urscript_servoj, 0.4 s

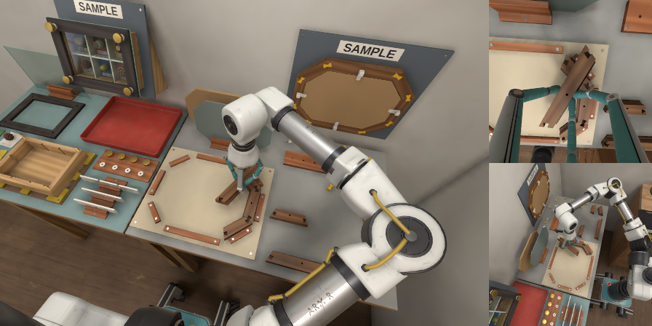R joints 136 44 -109 102 -68 90 -10, 536 -148 916, -1 0 -100, -44 -90 1, 20, tips 0 -29 199, 7 8 196, -6 8 196. Torso joints 171. Base. Camera 186 -238 1583, 53 13 -84, 25 -97 1
servoj([2.3727, 0.7746, -1.9066, 1.7772, -1.1816, 1.5675, -0.1767])
rq_move(226)
set_thumb([0.000, -0.029, 0.199])
set_index([0.007, 0.008, 0.196])
set_middle([-0.006, 0.008, 0.196])
set_torso([0.171])
set_base([0.000, 0.000, 0.0000])

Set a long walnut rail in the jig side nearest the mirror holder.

servoj([2.3729, 0.5644, -1.9564, 1.6147, -1.1160, 1.4913, 0.5309])
rq_move(248)
set_thumb([0.000, 0.003, 0.189])
set_index([0.009, -0.012, 0.193])
set_middle([-0.008, -0.012, 0.193])
set_base([0.000, 0.000, -0.0001])
